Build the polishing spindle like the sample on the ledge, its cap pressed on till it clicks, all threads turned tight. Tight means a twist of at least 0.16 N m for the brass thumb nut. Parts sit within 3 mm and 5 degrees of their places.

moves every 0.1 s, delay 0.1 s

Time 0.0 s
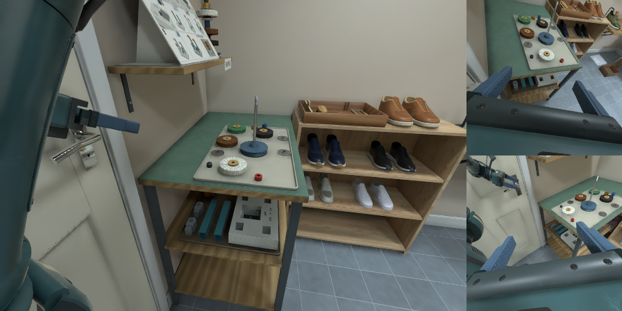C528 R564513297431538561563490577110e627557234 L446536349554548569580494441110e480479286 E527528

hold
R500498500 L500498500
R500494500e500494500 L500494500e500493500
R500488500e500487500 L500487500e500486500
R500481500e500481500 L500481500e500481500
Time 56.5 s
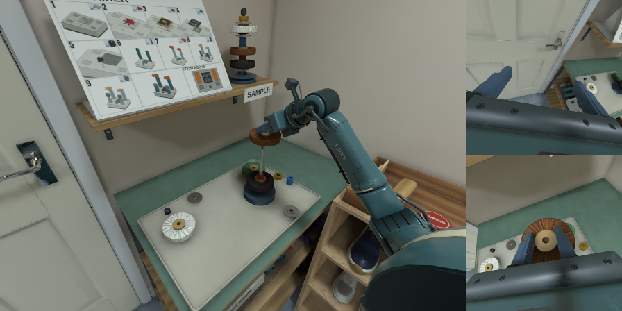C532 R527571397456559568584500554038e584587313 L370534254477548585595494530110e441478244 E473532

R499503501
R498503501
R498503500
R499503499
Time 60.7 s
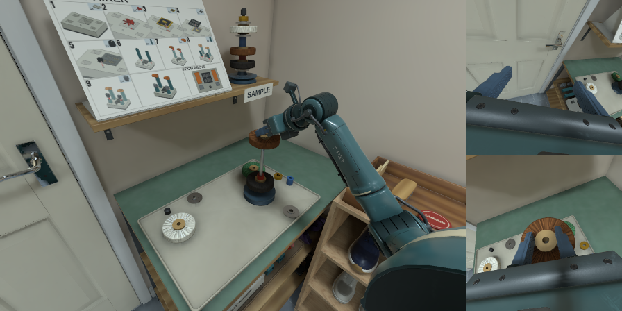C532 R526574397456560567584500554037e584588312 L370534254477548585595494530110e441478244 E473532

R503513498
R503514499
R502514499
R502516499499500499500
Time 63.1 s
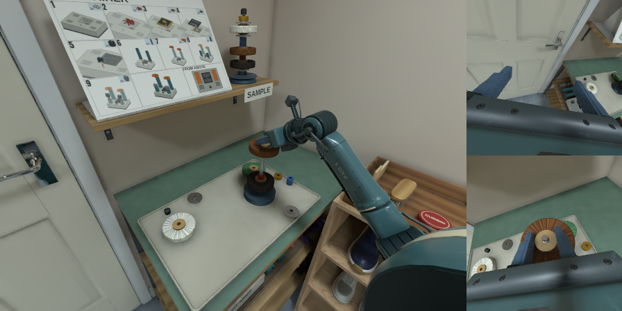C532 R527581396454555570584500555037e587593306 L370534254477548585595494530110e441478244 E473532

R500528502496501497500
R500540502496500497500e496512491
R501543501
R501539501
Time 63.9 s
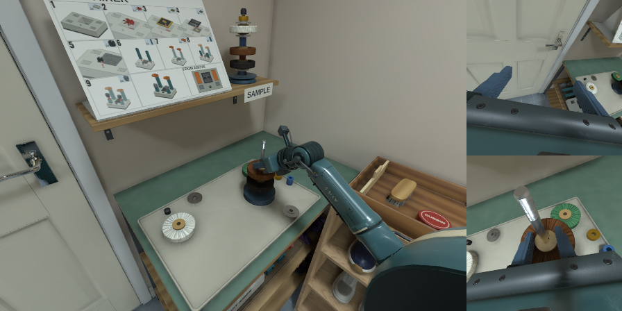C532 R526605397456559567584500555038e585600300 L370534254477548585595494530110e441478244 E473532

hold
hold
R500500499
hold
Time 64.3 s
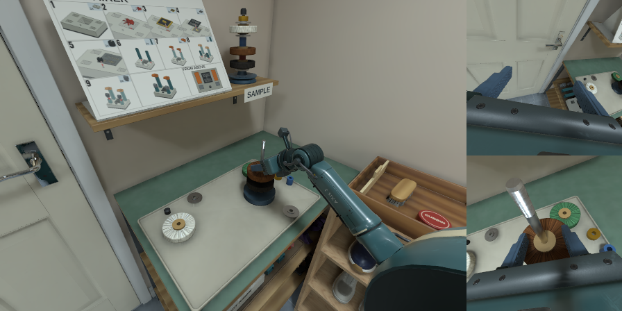C532 R527606397456559567584500555060e585600299 L370534254477548585595494530110e441478244 E473532

hold
hold
R508496492
R517493486500501500488
R528493493500504500500
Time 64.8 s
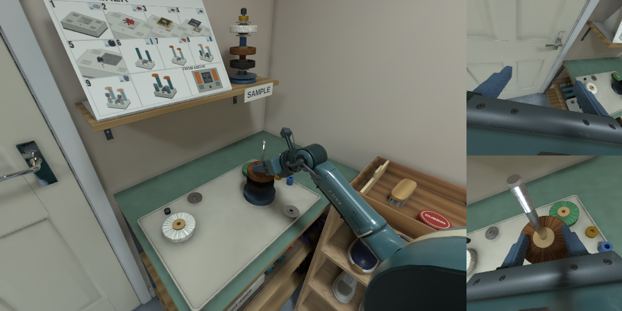C532 R529605395456559568584500554060e587600298 L370534254477548585595494530110e441478244 E473532

R537495507501508500500
R541497519501510501500
R541501524501511501500e501497502
R540508526501512501500e497501502
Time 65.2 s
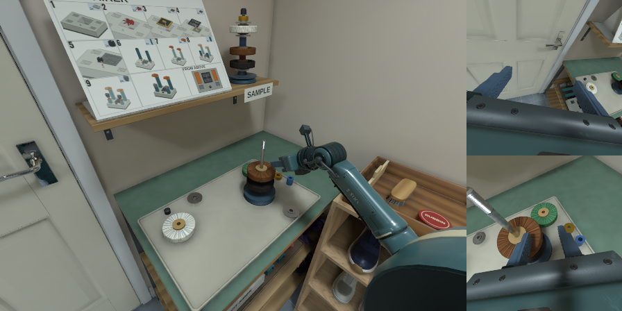C532 R543603397463559572589500546048e593598295 L370534254477548585595494530110e441478244 E473532

R536517524501514500500
R528528518502514500500
R519536512502512500500
R510534506501509500500
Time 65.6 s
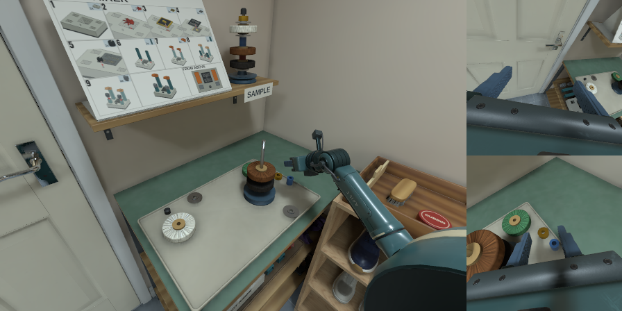C532 R560613408479557580597500525048e591600295 L370534254477548585595494530110e441478244 E473532

R504525502501506500500
R501514500
R500505500500501500500
hold
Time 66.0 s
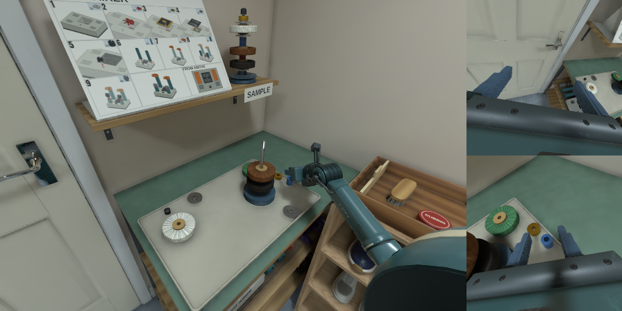C532 R561622409485556582598500518048e586604292 L370534254477548585595494530110e441478244 E473532

hold
R498508506
R497517511
R497523509
R498523505
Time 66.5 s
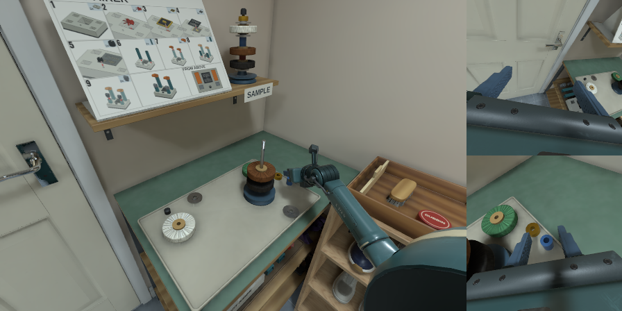C532 R561626411485556581598500518048e584604294 L370534254477548585595494530110e441478244 E473532

R499518502
R500511501
R500506500
hold
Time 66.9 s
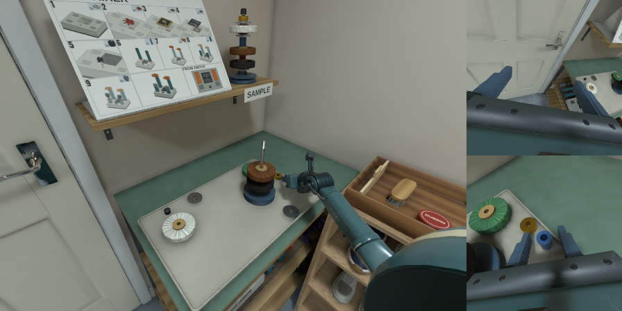C532 R560634413485556582598500518048e582605294 L370534254477548585595494530110e441478244 E473532

hold
R500500500500500500460
R500500500500500500460
R500500500500500500460
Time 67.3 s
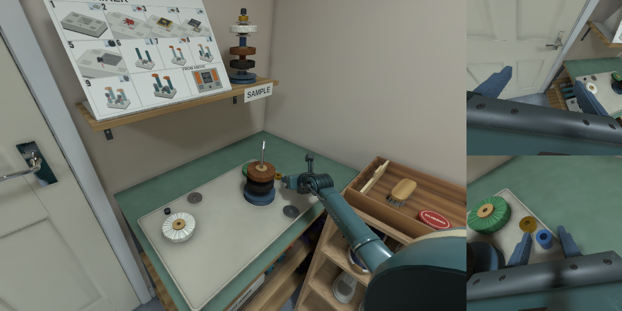C532 R560634412485556582598500518042e582605294 L370534254477548585595494530110e441478244 E473532

R500500500500500500462
hold
hold
hold
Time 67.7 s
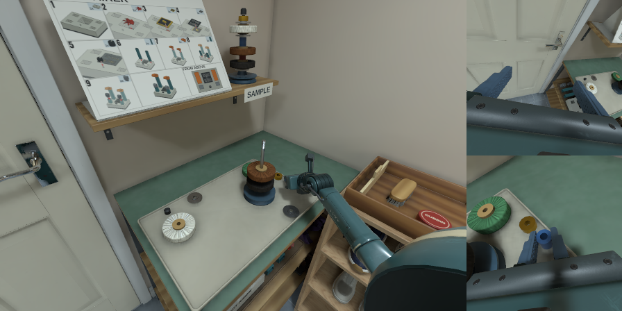C532 R560634412485556582598500518023e582605294 L370534254477548585595494530110e441478244 E473532

hold
R499485499500499500500
R497470497500498500500
R492460492500495500500
R486457487500493500500
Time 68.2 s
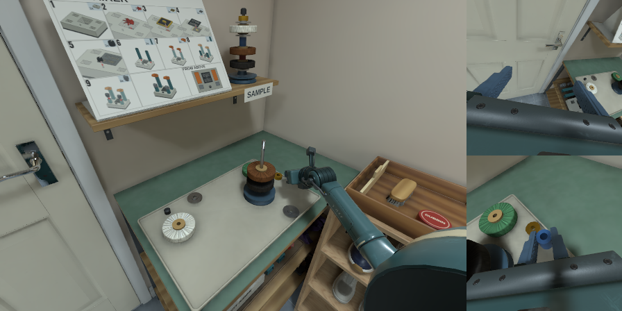C532 R559626411483556581598500520023e584604294 L370534254477548585595494530110e441478244 E473532

R482455483500491500500
R479454480500491500500
R478454480500491500500e509490504
R478453480500491500500e507489507
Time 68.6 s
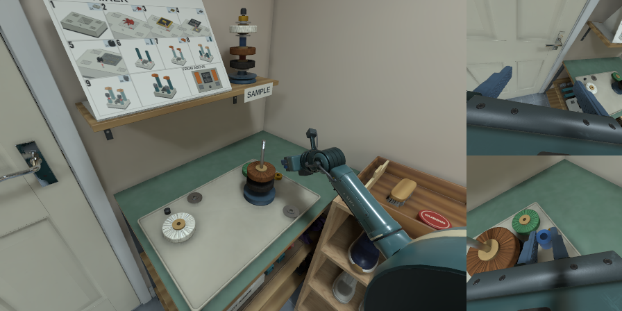C532 R551605404473556579595500533023e590600295 L370534254477548585595494530110e441478244 E473532

R479453480500490500500e507487510
R479454480499490500500
R479455480500490500500
R478458479500490500500
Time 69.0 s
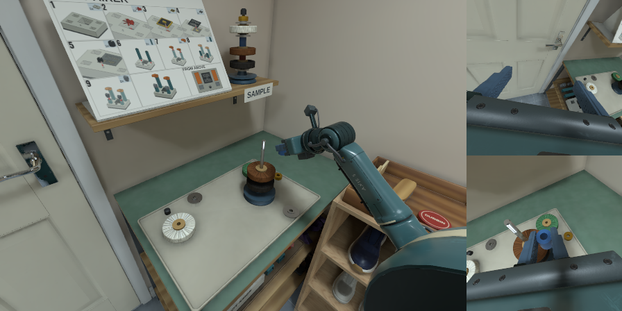C532 R542585395462556574589500546023e593595299 L370534254477548585595494530110e441478244 E473532

R479471480500493501500
R482485482500496500500
R489495489500497500500
R496499497
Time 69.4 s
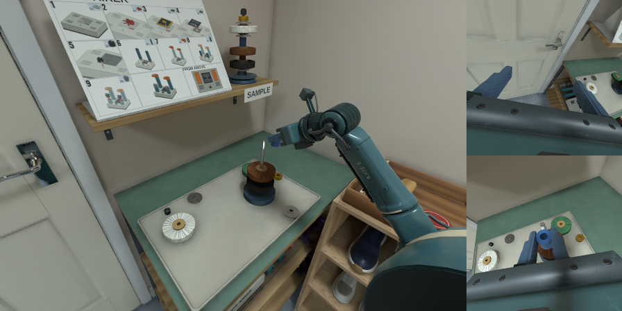C532 R533574387456556570584499554023e594590303 L370534254477548585595494530110e441478244 E473532

hold
hold
R494500510
R488500520
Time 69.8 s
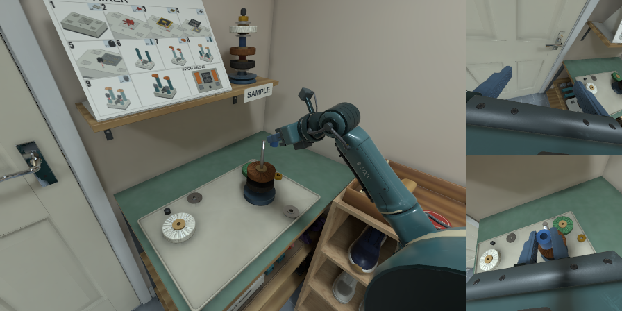C532 R532574387455556570584500555023e594590303 L370534254477548585595494530110e441478244 E473532

R486501523
R488501521
R493502513
R497504505
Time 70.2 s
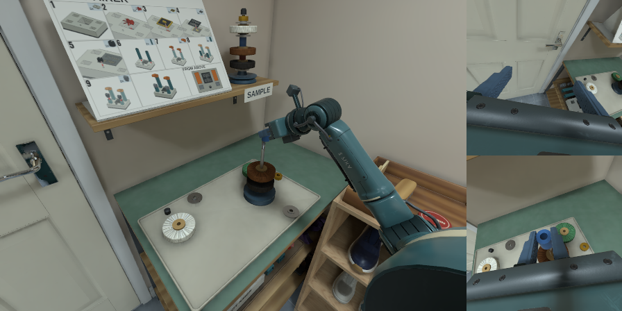C532 R527574396455556569584500555023e588588309 L370534254477548585595494530110e441478244 E473532

R499505502
R499505502
R499504501
R499504501
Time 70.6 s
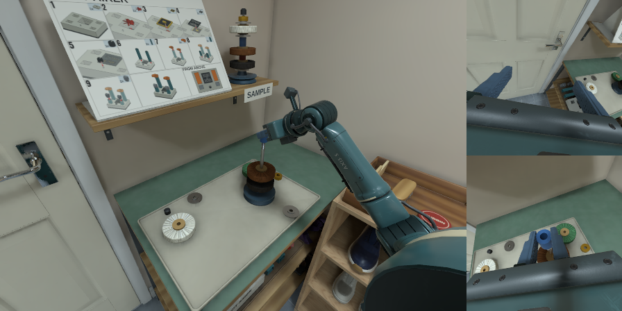C532 R526576397455556569584500555023e587589310 L370534254477548585595494530110e441478244 E473532

R500505500
R500505500
hold
hold
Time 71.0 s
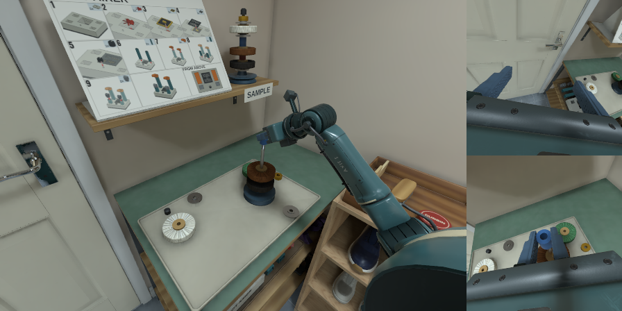C532 R526578397455556570584500555023e587589309 L370534254477548585595494530110e441478244 E473532

hold
R501506499e498506496
R501512498501500501500e500509492
R500514499
R501512499
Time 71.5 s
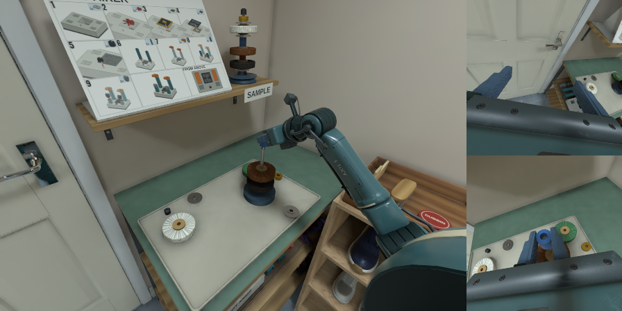C532 R526581397454555570584500555023e587592307 L370534254477548585595494530110e441478244 E473532

R501508499
R501506499500501500500
R501504499501500501500
R501504499501500501500
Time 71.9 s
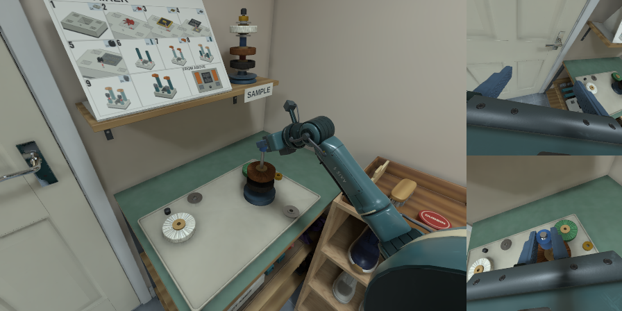C532 R526584397454554570584500555023e587593305 L370534254477548585595494530110e441478244 E473532

hold
hold
R501501499
hold
R501503499
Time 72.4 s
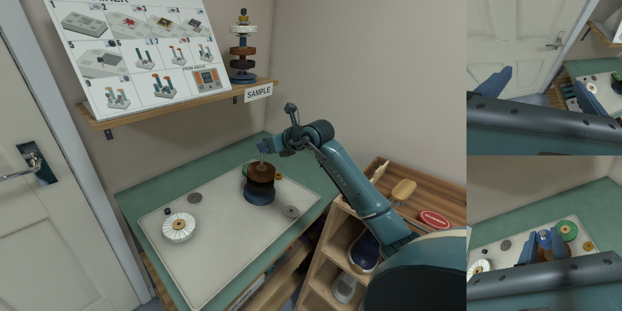C532 R526585397454553571584500554023e587594304 L370534254477548585595494530110e441478244 E473532

R500515500498500499500
R499528501497500498500
R499534502
R500533501
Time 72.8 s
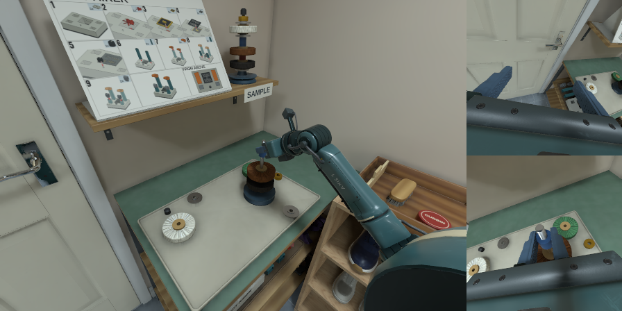C532 R526592397455555570584500554023e587596303 L370534254477548585595494530110e441478244 E473532

R500526501
R500515501500500500523
R500507501
R499502501
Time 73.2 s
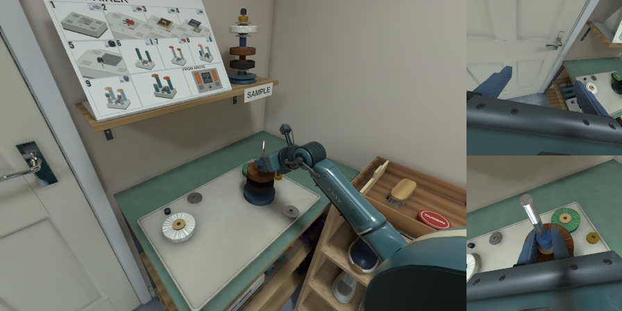C532 R526602397455556570584500554025e587599299 L370534254477548585595494530110e441478244 E473532

hold
hold
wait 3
R500499500
hold
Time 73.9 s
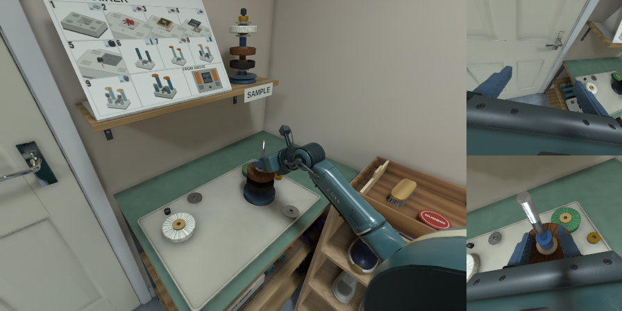C532 R526603397455556570584500554046e587599299 L370534254477548585595494530110e441478244 E473532

hold
hold
R505491492500500500532
R508483482
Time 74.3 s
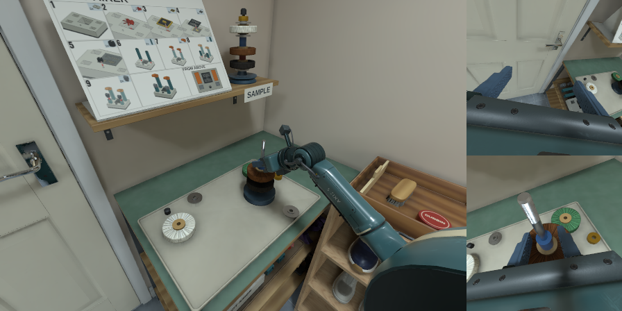C532 R526602397455556570584500554046e587599299 L370534254477548585595494530110e441478244 E473532

R499486472500498500500
R485495465500495499500e505506487
R473506466500494499500
R466514469500493500500
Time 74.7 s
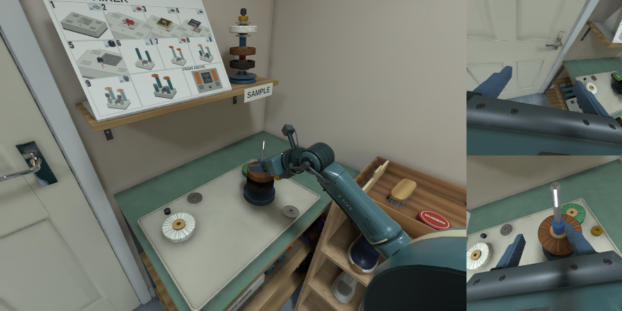C532 R523598384452556568581499558077e591599295 L370534254477548585595494530110e441478244 E473532

R463518471499493500500
R462519473499493500500
R460521479500492500500
R457521488500491501500
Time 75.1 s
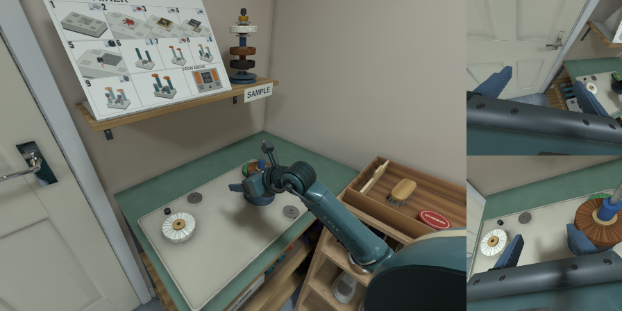C532 R507606372445556562575500566078e587605290 L370534254477548585595494530110e441478244 E473532

R457521501500491501500
R458520512500492500500
R461518521500493500500
R463518526500493500500
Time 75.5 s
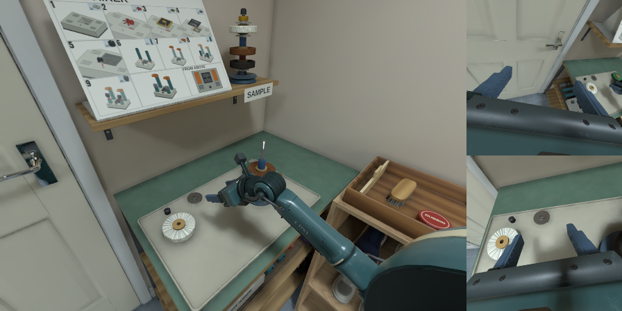C532 R488615373437556554566500575078e576608294 L370534254477548585595494530110e441478244 E473532

R465517528500493500500
R467516528501494500500
R473512523501495500500
R481509516500496500500
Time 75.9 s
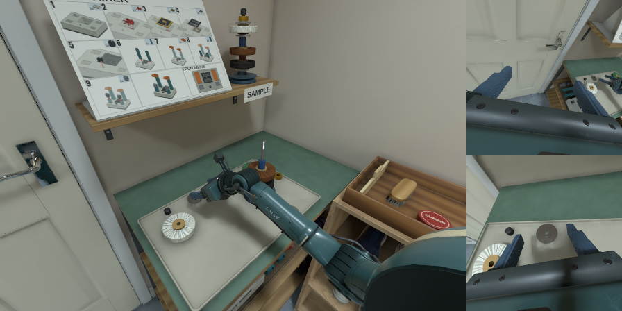C532 R473623385432556548558500582078e562605304 L370534254477548585595494530110e441478244 E473532

R491504509
R497501503
hold
hold
hold
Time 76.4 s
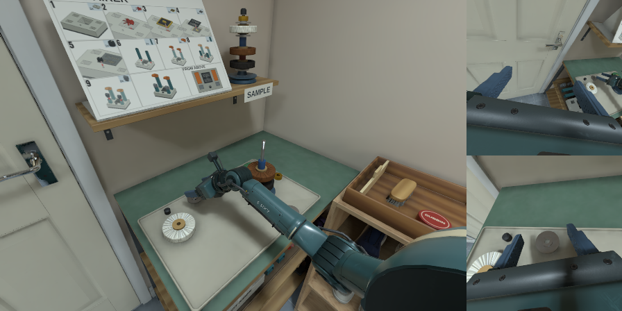C532 R469624388431556546555500583078e556603308 L370534254477548585595494530110e441478244 E473532

hold
R501501500
hold
R501501501
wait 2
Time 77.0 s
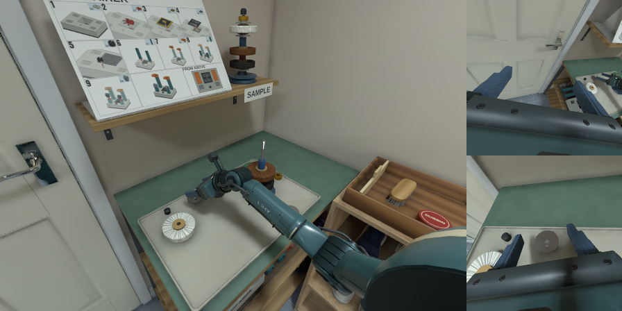C532 R469625388431556546556500583078e557603308 L370534254477548585595494530110e441478244 E473532

hold
R494509502
R489519504
R490523503
R495523502
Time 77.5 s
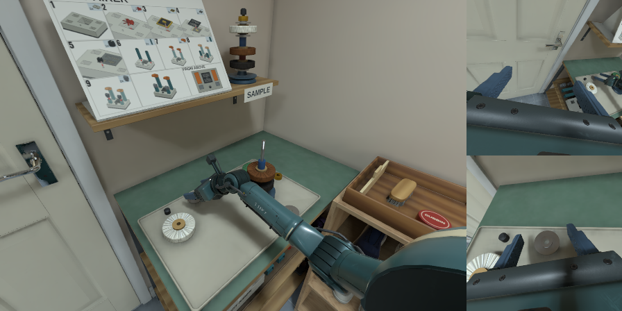C532 R467629389431556546555500583078e554603308 L370534254477548585595494530110e441478244 E473532

R498519501
R500512500
R500506500
hold
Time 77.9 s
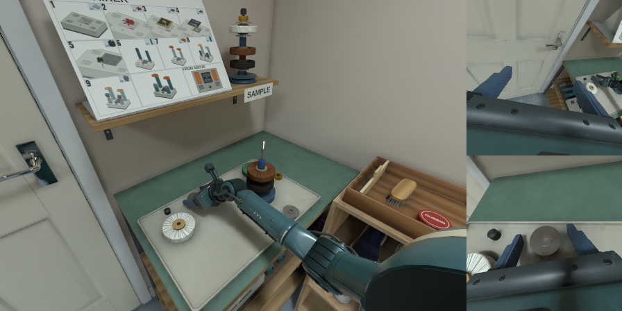C532 R465637390431556546555500583078e551603307 L370534254477548585595494530110e441478244 E473532

hold
R500501500500500500460
R501501500500500500460
R501501500500500500460
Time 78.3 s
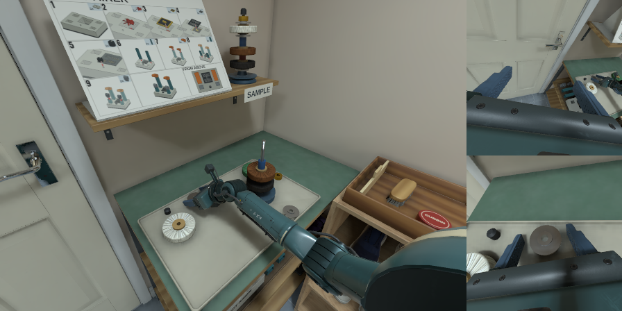C532 R465637390431555546555500583072e551604307 L370534254477548585595494530110e441478244 E473532

R500501500500500500460
R500501500500500500460
R500501500500500500490
R500501500500500500490
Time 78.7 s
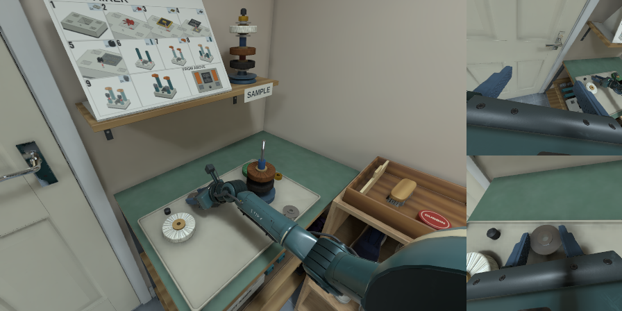C532 R465637390430555546555500583051e552604307 L370534254477548585595494530110e441478244 E473532

R500501500500500499490
hold
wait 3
R502487500500501500500
R506472500500502500500
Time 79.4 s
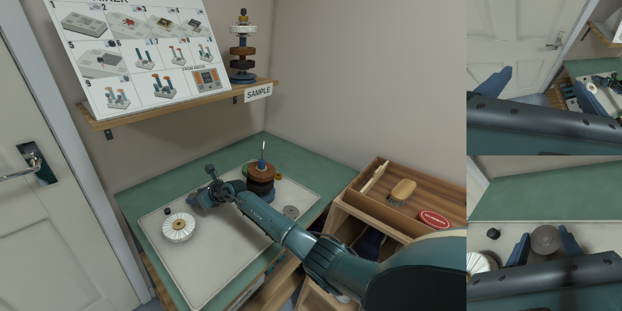C532 R465637390431555546555500583051e552604307 L370534254477548585595494530110e441478244 E473532

R516462500500504500500e513500499
R526462498500505500500
R534463498500506501500
R538463498500506501500
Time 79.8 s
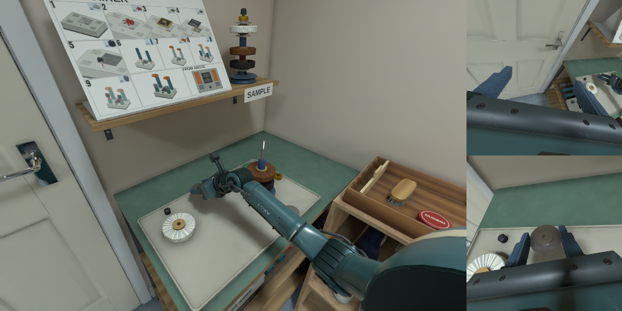C532 R472623389434556550560500580051e558604306 L370534254477548585595494530110e441478244 E473532

R540464497500507500500
R540464497500507500500
R539464497500506500500
R540463498500506500500
